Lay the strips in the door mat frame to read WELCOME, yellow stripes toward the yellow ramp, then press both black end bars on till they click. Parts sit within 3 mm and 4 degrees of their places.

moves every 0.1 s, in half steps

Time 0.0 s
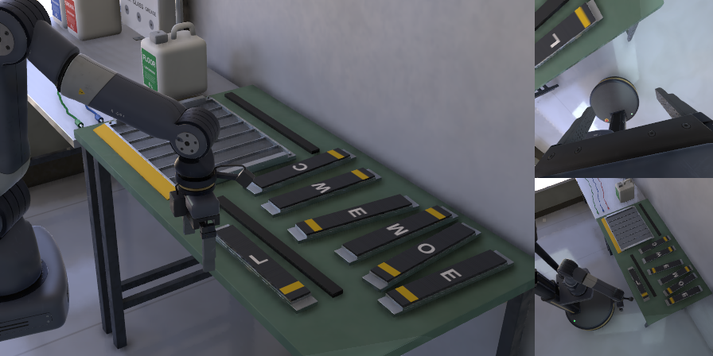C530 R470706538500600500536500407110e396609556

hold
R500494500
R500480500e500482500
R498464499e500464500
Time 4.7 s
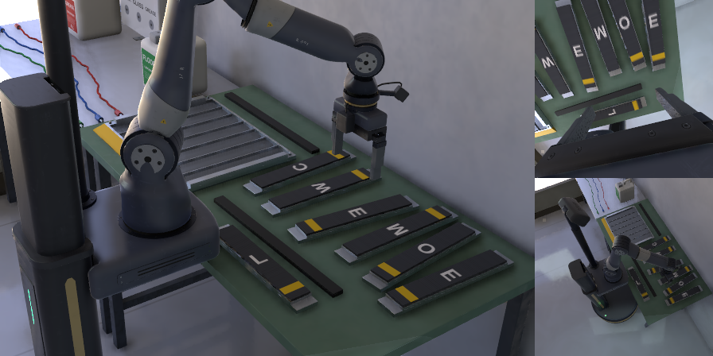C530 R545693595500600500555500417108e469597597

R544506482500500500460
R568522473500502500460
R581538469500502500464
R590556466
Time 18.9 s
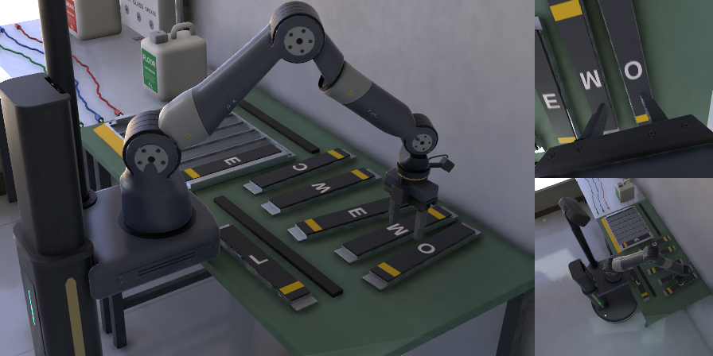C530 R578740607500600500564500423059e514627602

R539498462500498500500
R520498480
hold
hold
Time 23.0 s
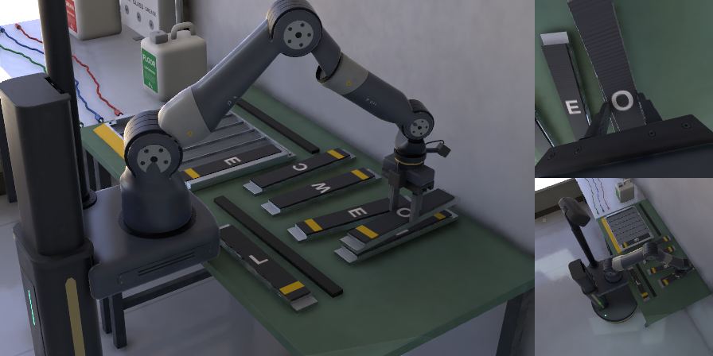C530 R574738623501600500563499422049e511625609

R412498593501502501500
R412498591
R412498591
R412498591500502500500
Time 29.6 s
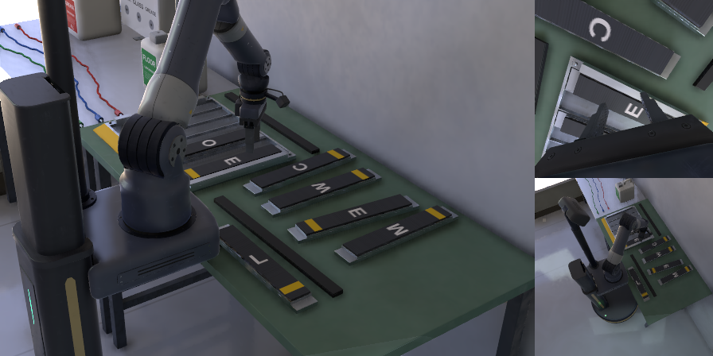C530 R491740703499600500480500402059e470616652

R603500419500574497500
R604498418500574497500
R604498418499574499500
R604498418500574500500
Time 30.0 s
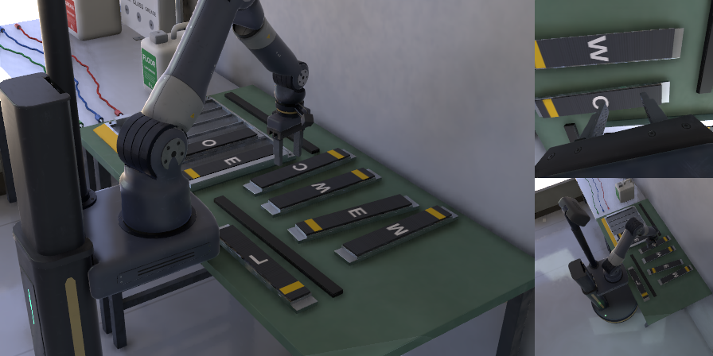C530 R516740684500600500426500433059e482615643

R604500418500574500500
R603500419499574499500
R603498419499574499500
R604498418499576499500
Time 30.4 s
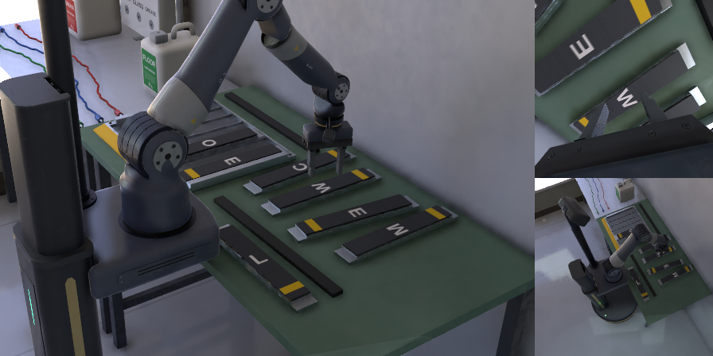C530 R539740666500600501401500484059e494617634

R603498419499574499500
R602500421499574499500
R603500419499574499500
R603498419499574499500
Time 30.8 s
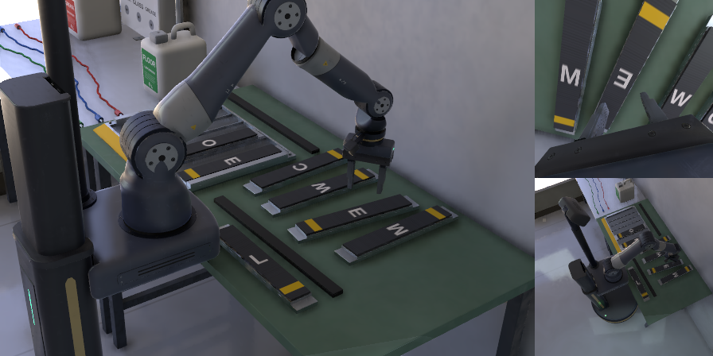C530 R558740651499600500406499533059e505623625

R596498424500570497500
R586498431501564499500
R566498447500548500500
R546498464499534499500
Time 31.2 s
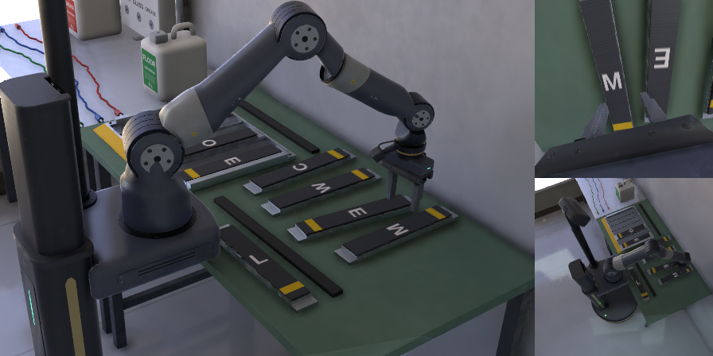C530 R580740634499600501436499577059e514631617

R521498482499518499500
R506498494
hold
hold
hold
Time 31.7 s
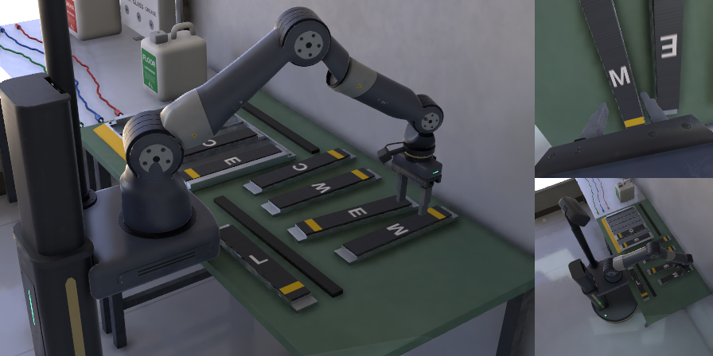C530 R583740632500600500442500582059e516633616

hold
R496500501
hold
hold
hold
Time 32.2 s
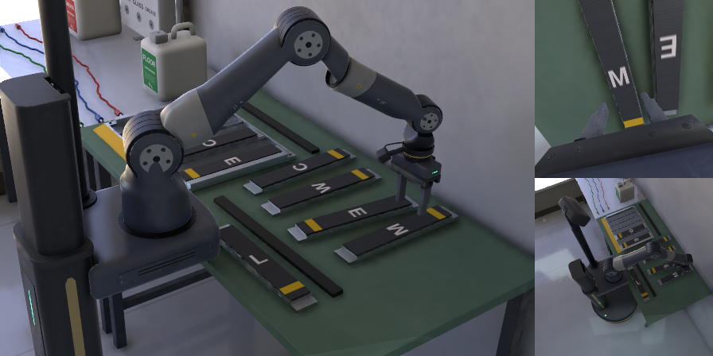C530 R583740632500600500442500582059e516632616

R489510491
R478524483
R472538480
R475546483
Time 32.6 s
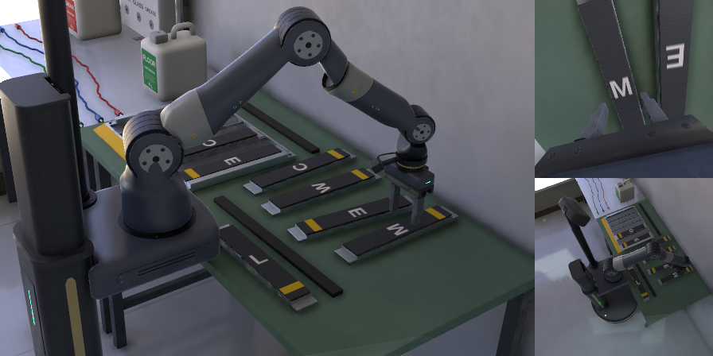C530 R578747629500600500442500582059e516632615

R482544487500502500500
R492534494
R497518497
R499506499500500500493
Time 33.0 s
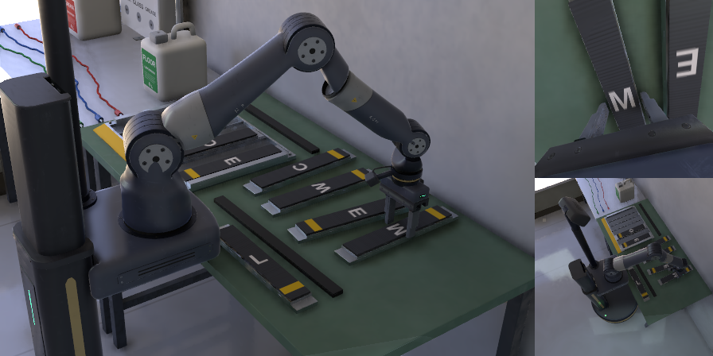C530 R577753628500600500443500582059e518635615

R499502499
R499502499501500499460
R499500499501500499460
R497496500500500500460
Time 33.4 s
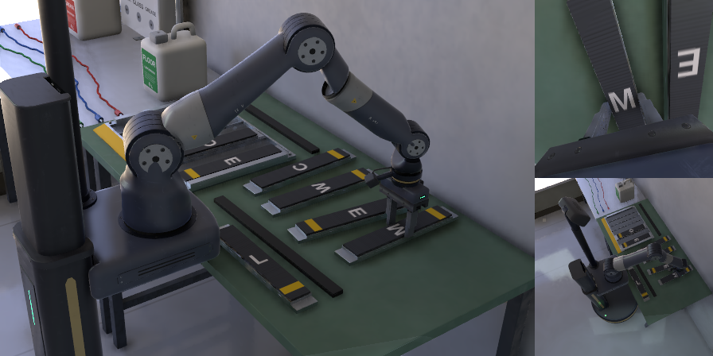C530 R577753628500600500443500582049e518635615

R497498500500500500460
R499498499500500500490
R499496499500500500490
R499496499500500500490
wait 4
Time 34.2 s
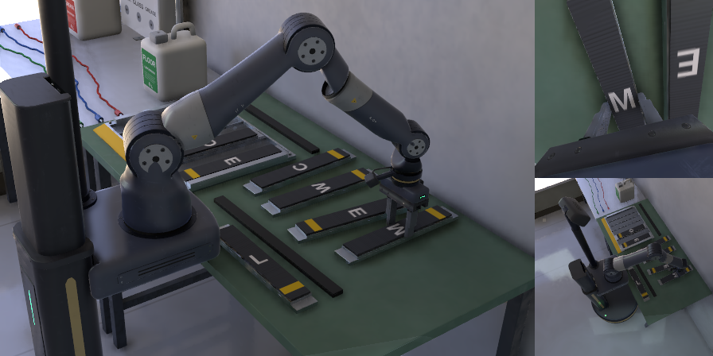C530 R577753628500600500443500582049e518635615

R497474500
R496448501500498500500
R483428514500486500500
R466424531500470500500
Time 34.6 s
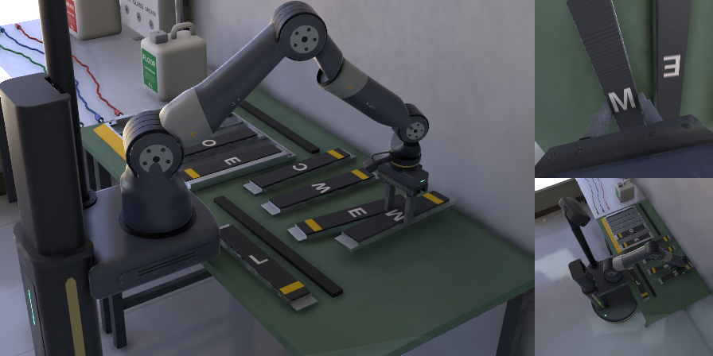C530 R575742630500600500437500578049e514629615

R446448550500452500500
R430480565500438500500
R423496572499432501500
R420496575500428500500
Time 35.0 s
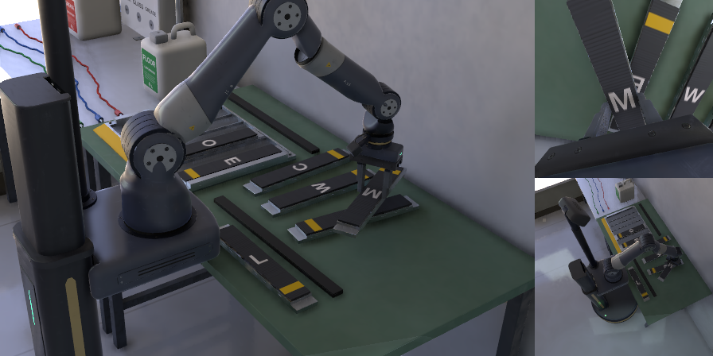C530 R560738645500600500408500540049e504621621

R420498572500430500500
R421498571500430500500
R423498572501430501500
R423498572501432501500
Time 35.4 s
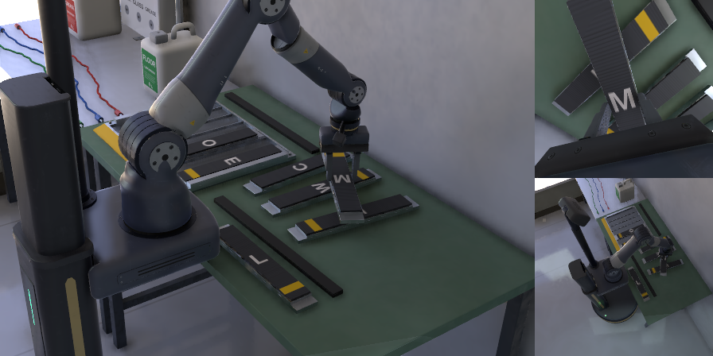C530 R543738661500600500401500487049e495617629

R423498572500432500500
R421498571500430500500
R421498571501430501500
R423498570501432501500
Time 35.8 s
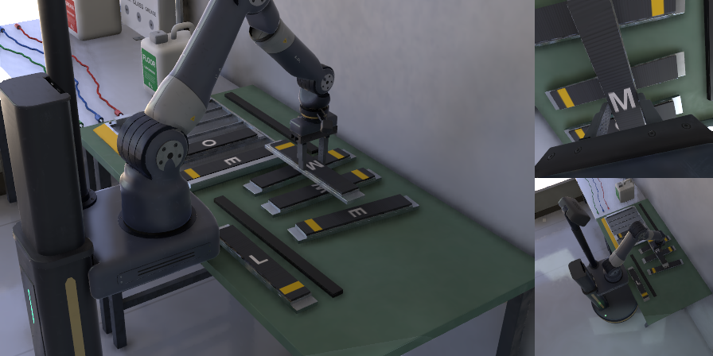C530 R526738677500600500421500439049e487615638

R421498574500430500500
R423498572500432500500
R423498572501430501500
R421496571501430501500
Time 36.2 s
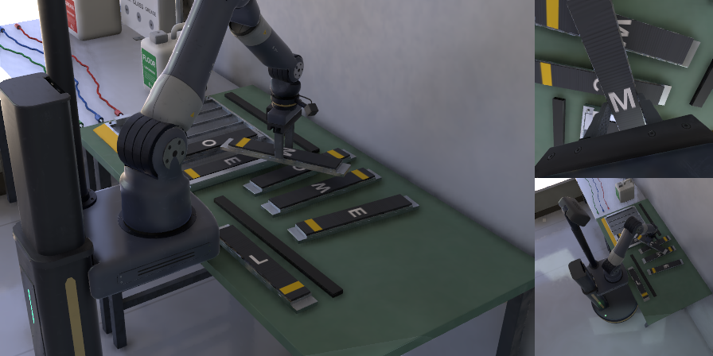C530 R509738693500600500464500407049e478615646

R423496570500432500500
R421498571500430500500
R423498570499430501500
R425498570500432503500
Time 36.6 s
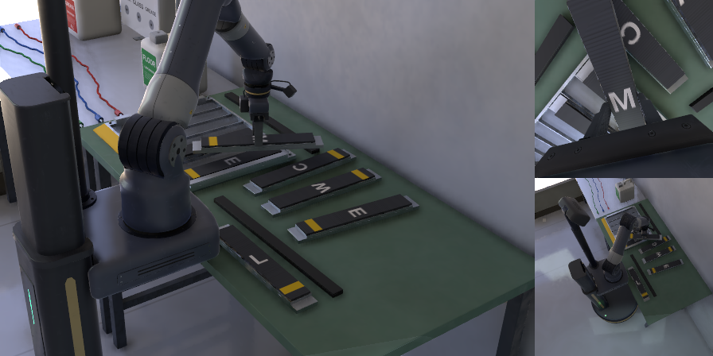C530 R492738709500600499516499401049e469617655

R431498564501438501500
R437498558501444501500
R450496543500456500500
R464498532500468500500
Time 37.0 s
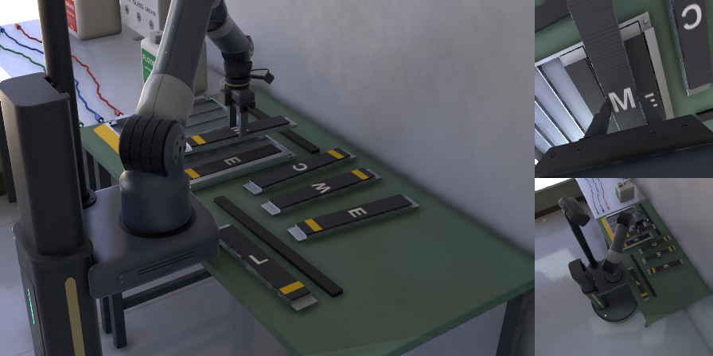C530 R480738721500600499552499415049e463621661

R481498515501484501500
hold
R500496497
R500496497501500499500
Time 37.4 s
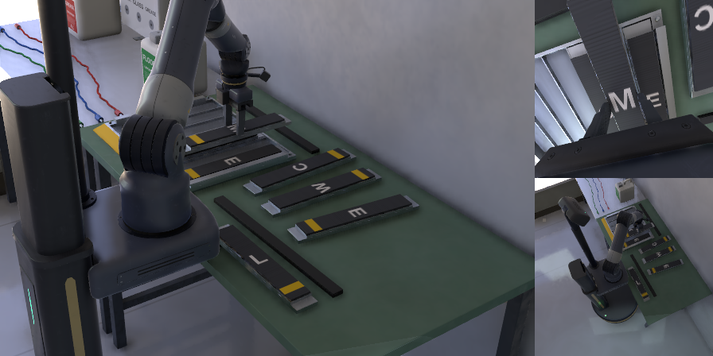C530 R478738722499600500556500417049e461622662

hold
hold
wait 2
R501498496
hold
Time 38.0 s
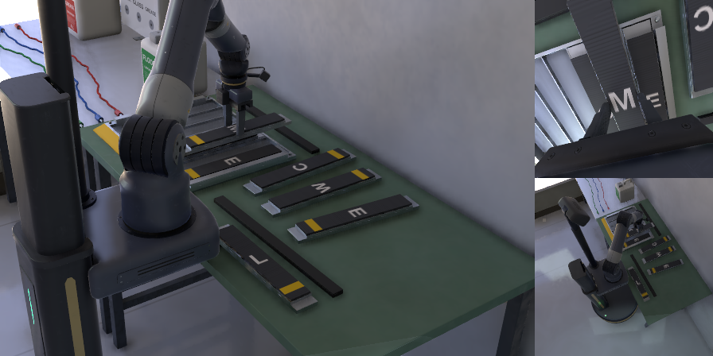C530 R478738722500600500556500417049e461622662

hold
hold
R483508486
R465520473501500499500
R454532467
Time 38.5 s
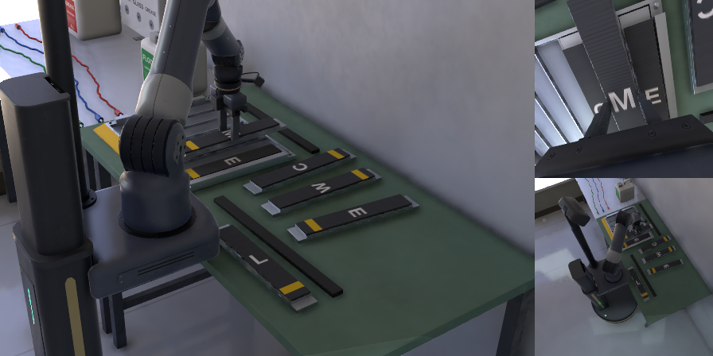C530 R473742719500600501556500417049e460621662

R455540468500502497500
R473540478
R490532490501500499500
R496518496
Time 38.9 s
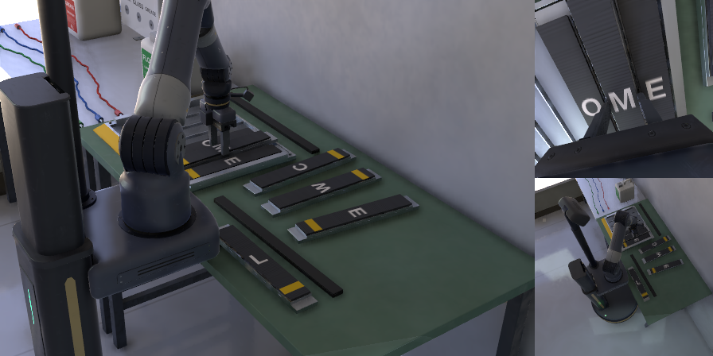C530 R468750715502600501555500417049e457623664

R496504496
R497500497499500504500
R499502499497500506500
R501502499
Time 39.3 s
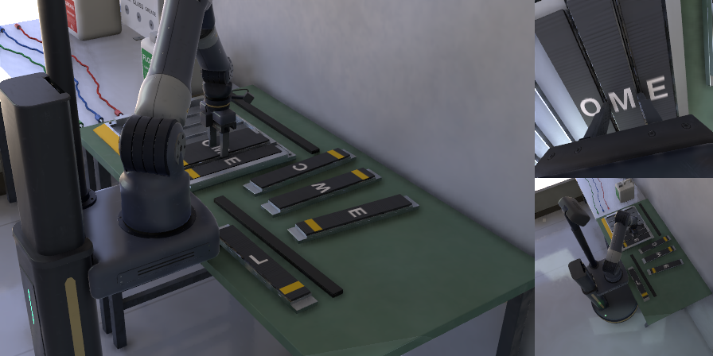C530 R468751715500600500556500417049e457624665

R500502497499500501510
R501500499500500500505
hold
hold
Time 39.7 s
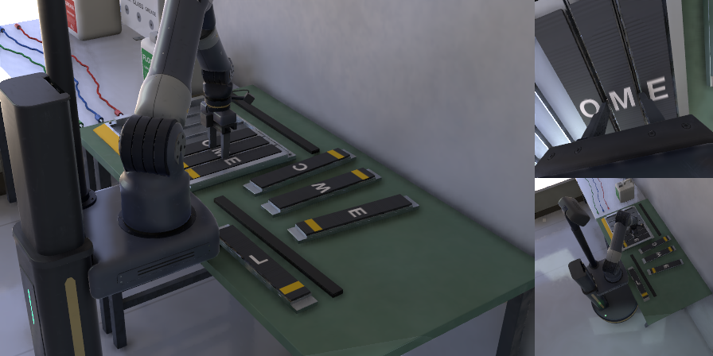C530 R468751715499600499556500417054e458624666

hold
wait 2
R500476497
R504452493
R524446471
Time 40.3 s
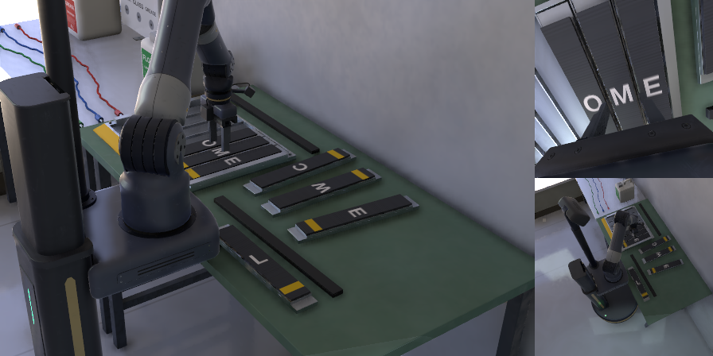C530 R469745714500600500556500417054e457621663

R549454447500502500505
R570470426
R582486415
R586494411500502500500
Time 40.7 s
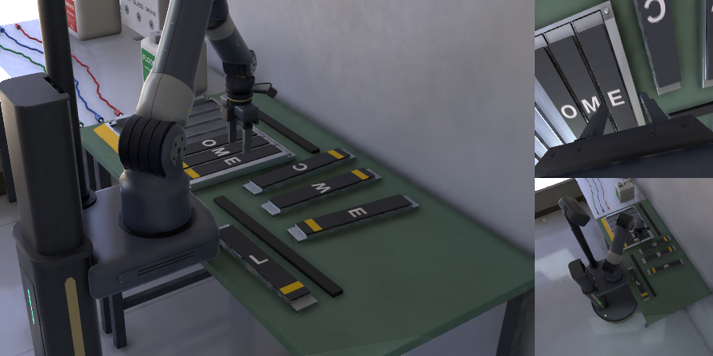C530 R485739698499600500555501416059e464614652

R586496411
R589496408499502499500
R588496407499502499500
R585494409499502499500
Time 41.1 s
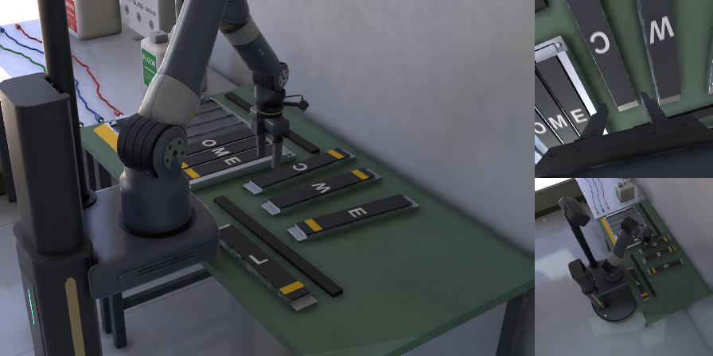C530 R503739678499600500553501415059e474610641

R586496408499504499500
R586496411
R588496409
R588496409499502499500
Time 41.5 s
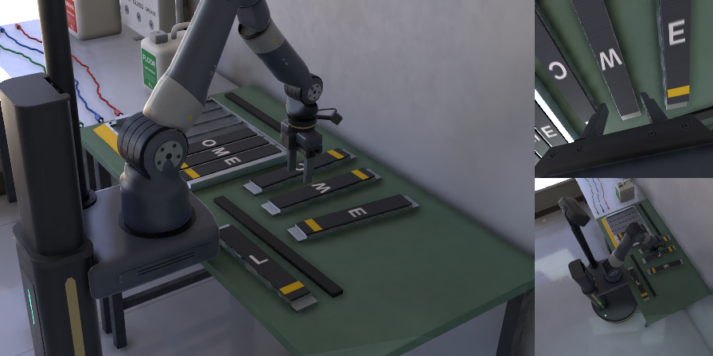C530 R520738661499600500552500415059e483609631

R588498409
R588498409499502499500
R589498408500504500500
R588498409
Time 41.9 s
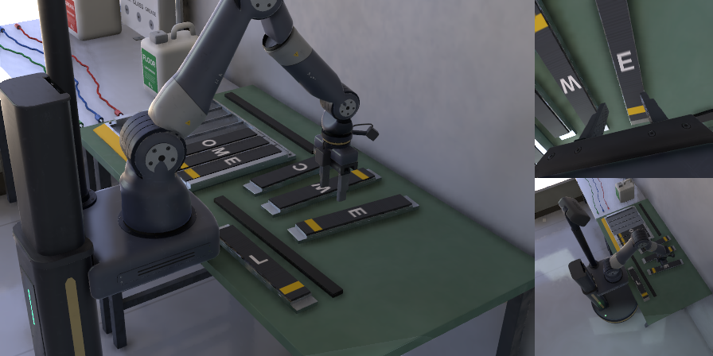C530 R541738639499600501550501413059e493611620

R588498409499502499500
R588498409
R586498411499502499500
R585498409499504499500
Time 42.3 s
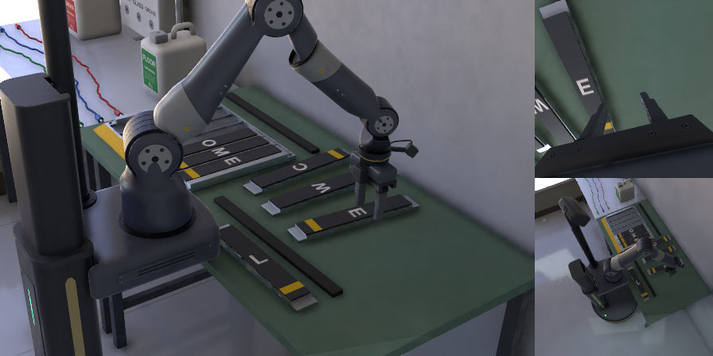C530 R557737622499600500549501413059e502616610

R586498408
R586500411499502499500
R586500411
R583498411499502499500
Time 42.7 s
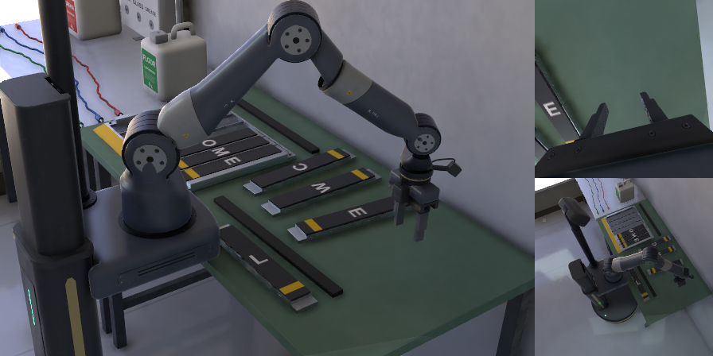C530 R579737600499600500547500412059e512624600

R582498412499504499500
R576498420
R566498430
R552498444501502499500
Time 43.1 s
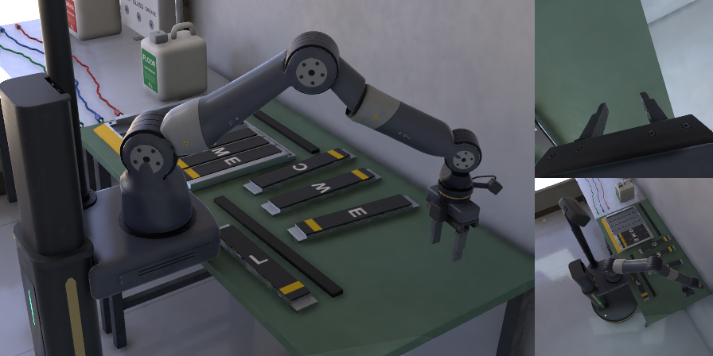C530 R593737585499600500546500411059e520636591

R537500458
R520500478
R506498494499500499500
hold
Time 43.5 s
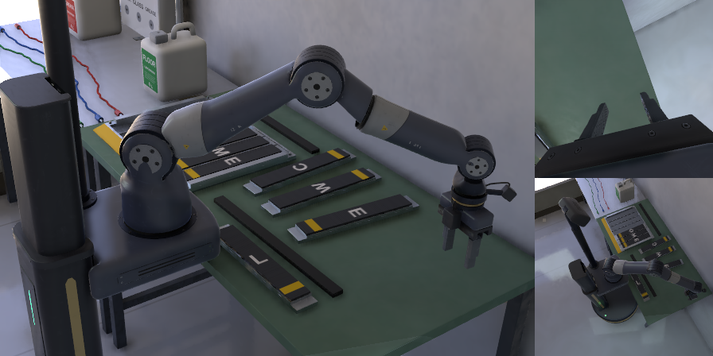C530 R599737579500600500545500411059e523642588

R497498500
hold
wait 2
R497498503
hold
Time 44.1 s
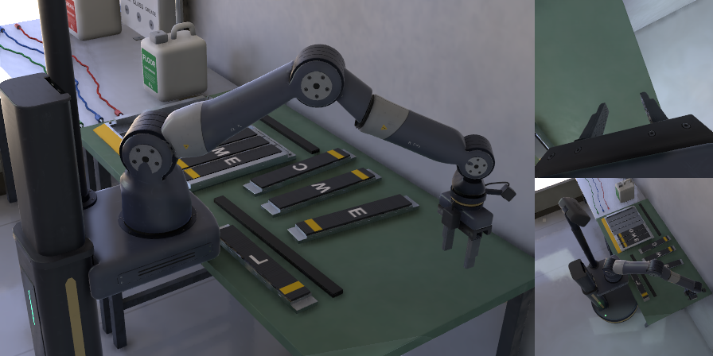C530 R598737579500600500545500411059e523641588

hold
hold
B500503500
B498510501
B497522501
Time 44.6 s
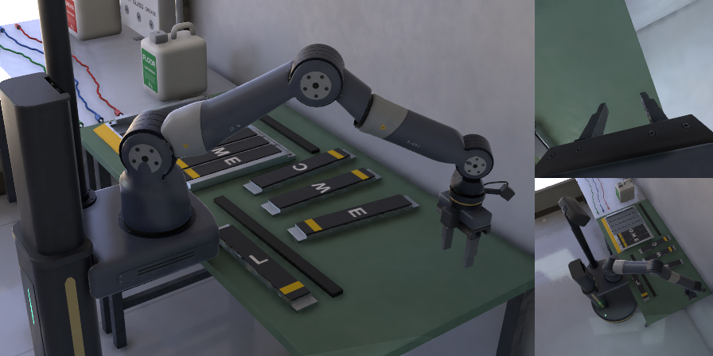C530 R598738581500600500545500411059e521641590

B495533501
B493543502
B492551503
B492557502
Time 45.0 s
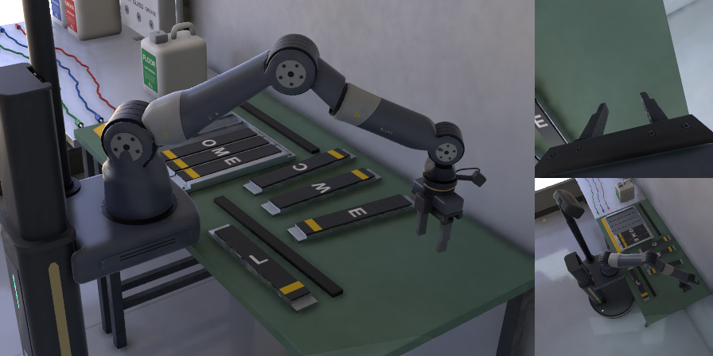C530 R587737593500600500546500411059e509641604

B491561502
B490564503
B490564503
B490563503
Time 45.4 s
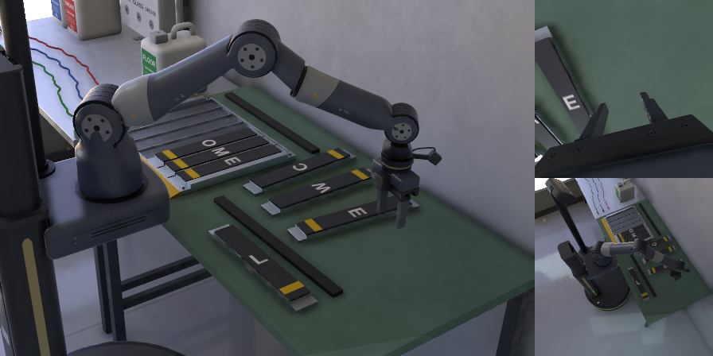C530 R566737617500600500546500411059e490641625

B491558503
B492553502
B494543502
B495534502
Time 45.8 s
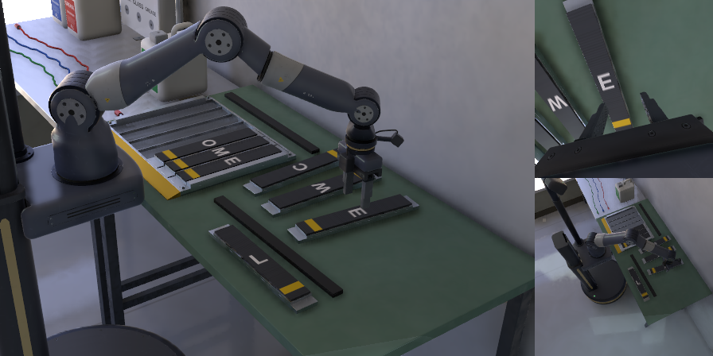C530 R550737636500600500547500412059e475641643

B496523501
B498513500
hold
hold
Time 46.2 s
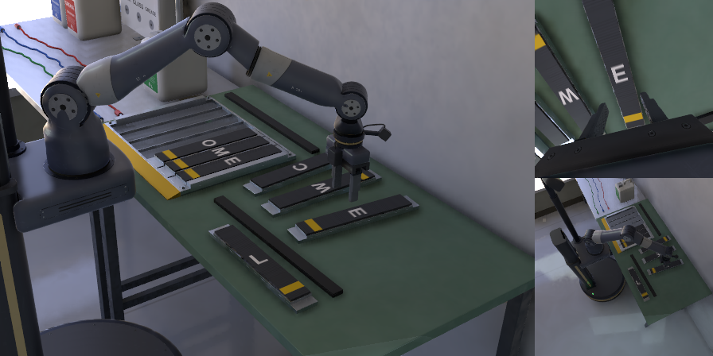C530 R546737641500600500547500412059e470641648

hold
hold
R499500501
R510516507
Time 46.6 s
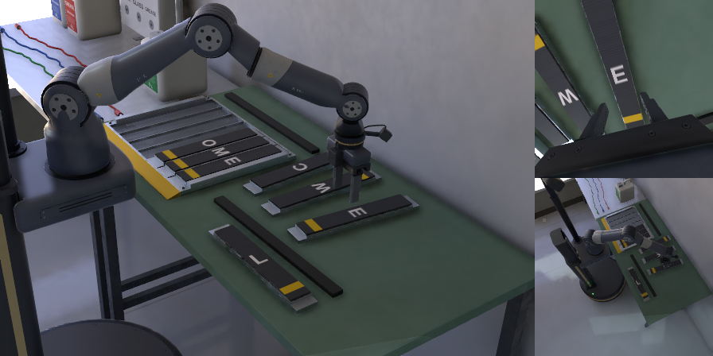C530 R546738641500600500547500412059e470642648

R522532512
R529550517500502500500
R529560517
R519554512
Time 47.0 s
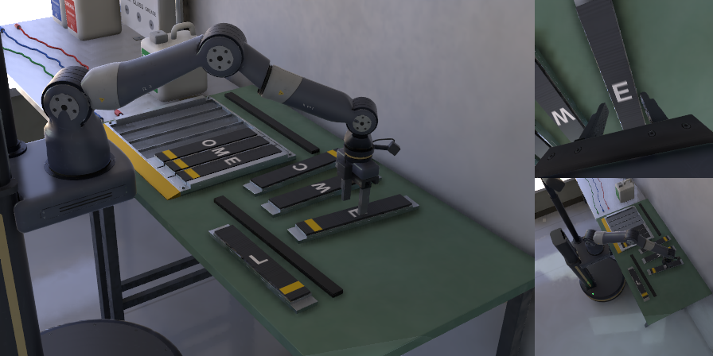C530 R552749644500600500546500411059e475653649

R508542506
R501520501
R497506500500500500493
hold
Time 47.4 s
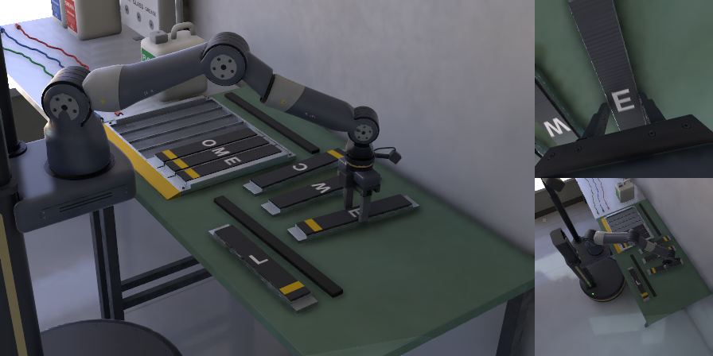C530 R553753644500600500547500411055e477658649

R497500500500500500460
R497500500500500500460
R497500500500500500490
R497498500500500500490
R497498500500500500490
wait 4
R497476500
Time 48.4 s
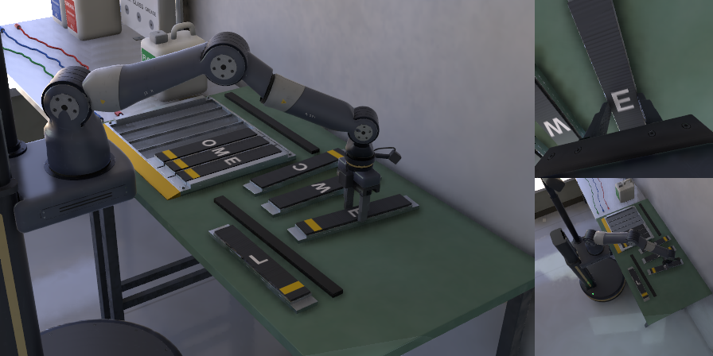C530 R553753644500600500546500411049e477658649

R496452501
R487426515
R470422533
R448444559499498499500
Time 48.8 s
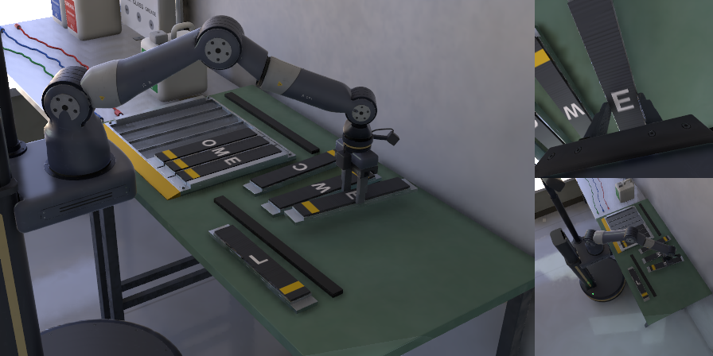C530 R550741648500600500546500411049e473647651

R429478582
R420494593500498500500
R419496592501498501500
R419496592501496501500
